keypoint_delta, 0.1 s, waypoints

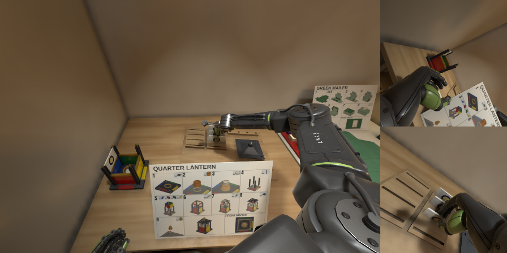R 160 611 599, -1 100 0, 8 0 100, 8, tips 15 34 124, 24 57 126, 6 57 125, -10 40 66, -21 39 59. L -203 527 95, 62 -8 78, 75 -26 -61, 26, tips 15 -27 124, 21 -67 125, 4 -67 126, -12 -68 122, -27 -70 109. Base. Camera 678, 0 66 75, 100 0 0

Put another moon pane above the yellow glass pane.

R499499500503500508501500493t500504500i500494500m500493500r500500500l500500500 L500500500496501503503499497t500500500i500500500m500500500r500501500l500500500 B500500500
